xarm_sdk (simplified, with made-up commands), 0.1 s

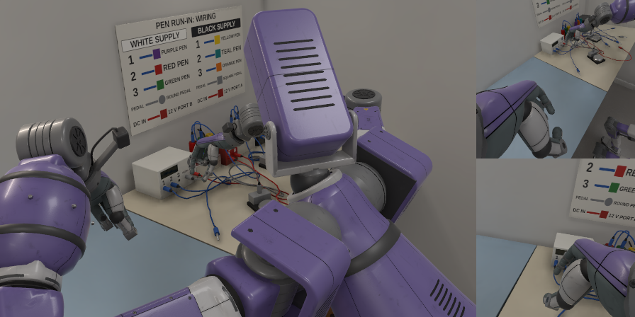R 586 -205 923, 17 43 -89, 98 -16 11, 24, tips 15 19 124, 15 72 125, 7 44 74, -10 40 66. L 328 232 1052, -39 -19 -90, -82 52 25, 15, tips 17 -26 107, 17 -68 108, 6 -44 74, -10 -40 66. Base. Camera -209 622 1456, 57 -72 -40, -80 -60 -5
right.set_servo_cartesian([586.2, -205.1, 923.3, 173.0, -26.5, 83.9])
right.set_gripper_position(209)
right.move_thumb(15.4, 19.3, 124.4)
right.move_index(15.4, 72.1, 125.3)
right.move_middle(6.6, 43.7, 73.9)
right.move_ring(-9.7, 40.5, 66.0)
left.set_servo_cartesian([328.4, 231.7, 1052.2, 164.8, -21.1, -117.1])
left.set_gripper_position(136)
left.move_thumb(17.1, -25.6, 106.6)
left.move_index(17.1, -68.3, 107.7)
left.move_middle(6.4, -43.7, 74.0)
left.move_ring(-9.8, -40.1, 65.9)
base.move(0.0, 0.0, 0.0)

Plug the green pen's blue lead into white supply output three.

right.set_servo_cartesian([571.9, -193.4, 919.8, 174.8, -30.2, 97.0])
right.set_gripper_position(127)
right.move_thumb(15.4, 27.3, 124.4)
right.move_index(15.4, 67.1, 125.3)
right.move_middle(6.6, 43.6, 73.3)
right.move_ring(-9.6, 40.5, 65.5)
left.set_servo_cartesian([328.5, 231.8, 1052.1, 164.8, -21.0, -117.1])
left.set_gripper_position(135)
left.move_thumb(17.2, -25.5, 106.8)
left.move_index(17.3, -67.8, 108.1)
left.move_middle(6.4, -43.7, 74.1)
left.move_ring(-9.8, -40.0, 66.1)
base.move(0.1, 0.0, 0.0)
